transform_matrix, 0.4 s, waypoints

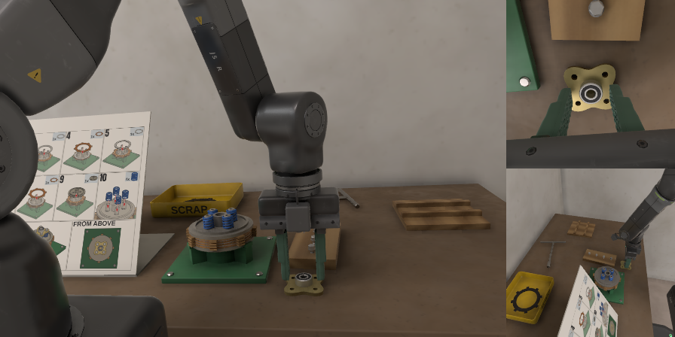R 348 -267 847, 0 0 -100, 1 -100 0, 40. Base. Camera -218 -307 1128, 96 17 -21, 16 -98 -8
matrix: 1.000 0.011 0.000 0.348 0.011 -1.000 -0.001 -0.267 0.000 0.001 -1.000 0.847; gripper: 0.040
base: 0.000 0.000 0.000

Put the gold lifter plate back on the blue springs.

matrix: 1.000 0.019 -0.003 0.348 0.019 -1.000 -0.001 -0.267 -0.003 0.001 -1.000 0.840; gripper: 0.020
